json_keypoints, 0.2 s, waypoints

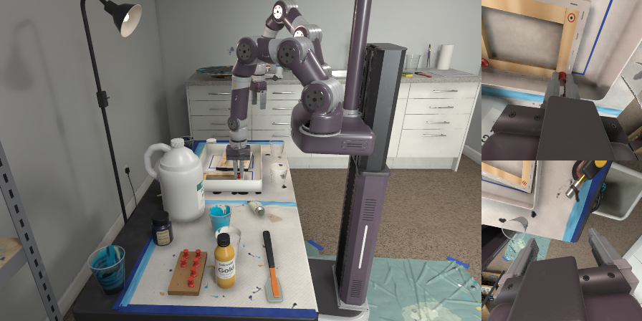R 321 -438 241, 1 -1 -100, 52 -86 1, 94. L 354 30 65, 1 0 -100, -99 -10 -1, 13. Base. Camera 151 1191 648, 15 -90 -41, -99 -15 -2
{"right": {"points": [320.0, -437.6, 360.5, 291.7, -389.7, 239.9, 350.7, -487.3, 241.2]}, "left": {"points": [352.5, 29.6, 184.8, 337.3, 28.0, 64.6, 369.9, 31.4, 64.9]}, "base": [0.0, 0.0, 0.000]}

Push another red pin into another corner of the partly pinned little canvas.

{"right": {"points": [320.3, -437.6, 360.4, 292.0, -389.7, 239.8, 350.9, -487.2, 241.1]}, "left": {"points": [353.3, 32.4, 182.6, 344.3, 31.5, 62.5, 364.4, 33.6, 62.7]}}
